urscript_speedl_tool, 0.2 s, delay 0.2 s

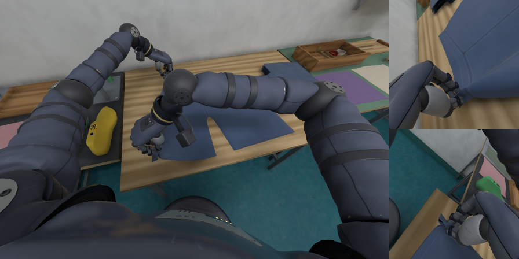R -122 376 176, 0 100 0, -96 0 -30, 0, tips 15 38 124, 20 51 125, 6 49 127, -13 47 122, -28 49 109. L -146 423 616, -3 100 9, -95 -1 -30, 0, tips 17 -38 124, 22 -54 125, 6 -52 126, -12 -47 122, -28 -49 109. Base. Head 12 56. Camera 487, 0 83 56, 100 0 0

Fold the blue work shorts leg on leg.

speedl(in_tool([0.000, -0.009, -0.026, 0.00, 0.00, 0.00]), a=5) # right
rq_move(255) # right
set_thumb([0.000, 0.000, 0.000]) # right
set_index([0.000, 0.000, 0.000]) # right
set_middle([0.000, 0.000, 0.000]) # right
set_ring([0.000, 0.000, 0.000]) # right
set_little([0.000, 0.000, 0.000]) # right
speedl(in_tool([-0.001, -0.009, -0.014, 0.02, -0.01, 0.00]), a=5) # left
rq_move(255) # left
set_thumb([0.000, 0.000, 0.000]) # left
set_index([0.000, 0.000, 0.000]) # left
set_middle([0.000, 0.000, 0.000]) # left
set_ring([0.000, 0.000, 0.000]) # left
set_little([0.000, 0.000, 0.000]) # left
set_base([0.000, 0.000, 0.00])
set_head([0.00, 0.00])
